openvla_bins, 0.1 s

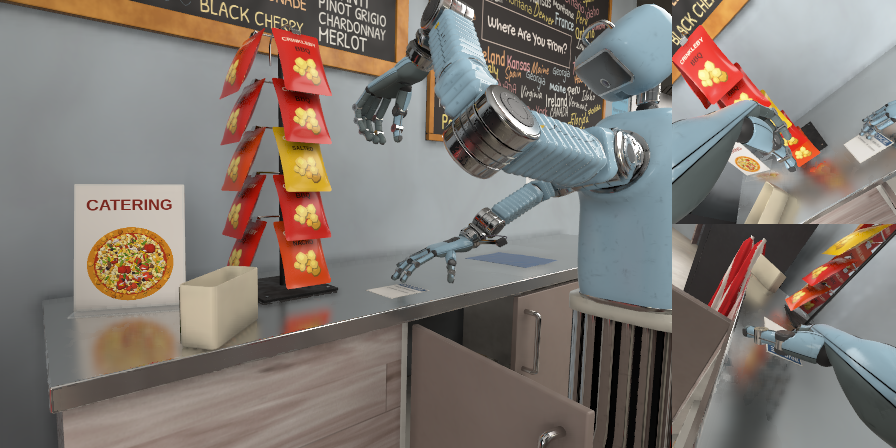R 269 167 1170, -10 99 7, -97 -8 -24, 91, tips 98 84 90, 27 183 112, 6 201 111, -14 184 111, -38 172 84. L 110 -184 880, 0 100 9, 58 8 -81, 39, tips 16 -61 128, 25 -117 127, 6 -117 127, -11 -118 122, -28 -121 106. Camera 1361, 1 -100 -9

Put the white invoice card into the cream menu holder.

128 132 128 128 128 128 216 129 128 127 128 128 128 128 128 128 128 128 128 128 128 128 128 128 128 128 128 128 94 128 128 128 128 128 128 128 128 128 128 128 128 128 128 128
